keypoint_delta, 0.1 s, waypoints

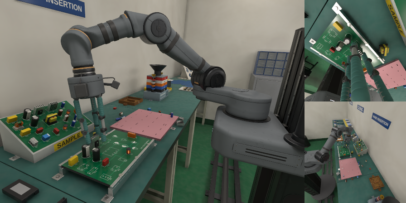R -169 278 509, 15 99 -6, -91 16 39, 40. Base. Camera 353, 1 28 96, 100 -5 0

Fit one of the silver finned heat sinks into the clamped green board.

R501500500495501502503499498
